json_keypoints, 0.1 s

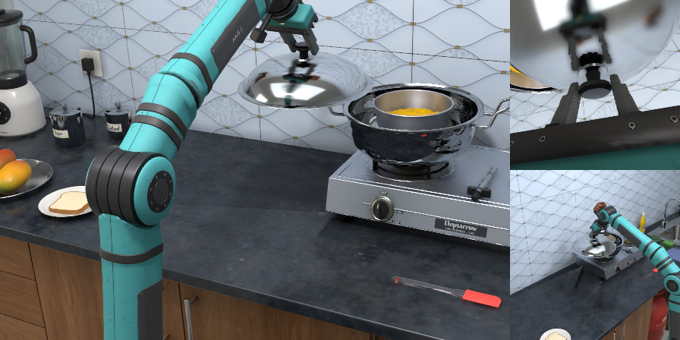R 770 -10 392, 58 -6 -81, 10 99 0, 43. Camera -748 -767 864, 78 47 -41, 49 -87 -6
{"arm": {"points": [699.5, -3.5, 489.4, 766.4, -41.5, 392.1, 772.8, 21.2, 392.4]}}

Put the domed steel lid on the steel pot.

{"arm": {"points": [731.8, -65.7, 487.2, 797.6, -101.8, 389.8, 805.4, -49.2, 390.1]}}
